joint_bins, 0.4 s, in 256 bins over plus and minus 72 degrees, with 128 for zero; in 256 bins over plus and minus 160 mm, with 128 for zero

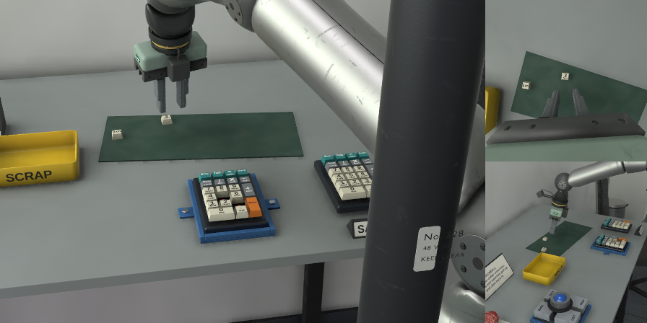R joints -26 67 -18 48 16 55 -4, 759 231 61, 22 2 -97, 27 -96 5, 26. Torso joints 515. Camera -424 318 647, 84 -15 -51, -18 -98 0

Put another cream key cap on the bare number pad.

131 143 125 104 131 134 149 60 128
